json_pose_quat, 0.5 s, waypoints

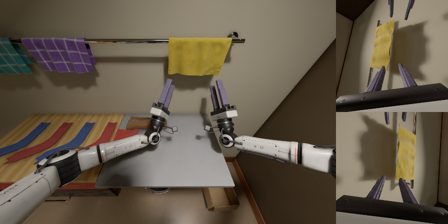R 642 -229 1036, 78 15 61, -59 -11 80, 50. L 639 -12 1041, 73 -32 60, 55 -24 -80, 49. Base. Head 0 42. Camera 153 0 1303, 74 0 -67, 0 -100 0
{"right": {"position": [0.642, -0.229, 1.036], "rotation": [0.571, 0.282, 0.343, 0.690], "gripper": 0.050}, "left": {"position": [0.639, -0.012, 1.041], "rotation": [0.490, -0.246, 0.373, -0.748], "gripper": 0.049}, "base": [0.000, 0.000, 0.000], "head": [0.002, 0.733]}

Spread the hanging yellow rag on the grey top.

{"right": {"position": [0.654, -0.227, 1.090], "rotation": [0.579, 0.273, 0.323, 0.697]}, "left": {"position": [0.656, -0.014, 1.096], "rotation": [0.497, -0.232, 0.354, -0.757]}}
